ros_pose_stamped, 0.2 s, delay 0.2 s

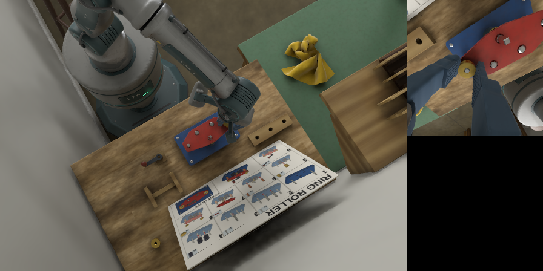R 483 185 95, -6 -6 -100, -73 -67 8, 26. Camera 633 26 1033, -15 9 -98, 52 85 0
pose: {position: {x: 0.4826, y: 0.1851, z: 0.0950}, orientation: {x: 0.915, y: -0.401, z: -0.013, w: 0.040}}
gripper: {position: 0.0263}

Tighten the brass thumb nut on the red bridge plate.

pose: {position: {x: 0.4805, y: 0.1966, z: 0.0947}, orientation: {x: 0.640, y: -0.767, z: -0.027, w: 0.022}}
gripper: {position: 0.0165}
